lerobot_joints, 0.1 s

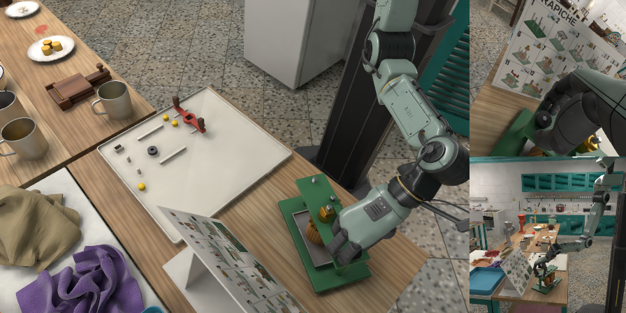R joints -54 22 78 -34 -84 66, 519 417 148, 1 0 -100, 97 -22 1, 39, tips 20 27 148, 31 85 150, 8 85 150, -13 48 79. Torso joints 826. Base. Camera 885 490 823, -36 -50 -79, -81 58 0
{"j1.pos": -53.7, "j2.pos": 21.7, "j3.pos": 77.7, "j4.pos": -34.2, "j5.pos": -83.5, "j6.pos": 65.7, "grip.pos": 34, "thumb_x.pos": 19.8, "thumb_y.pos": 26.6, "thumb_z.pos": 148.4, "index_x.pos": 30.8, "index_y.pos": 84.9, "index_z.pos": 149.9, "middle_x.pos": 8.4, "middle_y.pos": 85.0, "middle_z.pos": 149.6, "ring_x.pos": -13.4, "ring_y.pos": 48.4, "ring_z.pos": 79.4, "t1.pos": 826.5, "forward.pos": 0.0, "left.pos": 0.0, "turn_left.pos": 0.0}

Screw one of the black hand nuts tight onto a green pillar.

{"j1.pos": -53.7, "j2.pos": 22.4, "j3.pos": 76.8, "j4.pos": -33.6, "j5.pos": -83.6, "j6.pos": 65.8, "grip.pos": 32, "thumb_x.pos": 19.8, "thumb_y.pos": 28.6, "thumb_z.pos": 148.4, "index_x.pos": 30.8, "index_y.pos": 81.9, "index_z.pos": 149.9, "middle_x.pos": 8.4, "middle_y.pos": 82.0, "middle_z.pos": 149.6, "ring_x.pos": -13.3, "ring_y.pos": 48.5, "ring_z.pos": 79.8, "t1.pos": 826.4, "forward.pos": 0.0, "left.pos": 0.0, "turn_left.pos": 0.0}
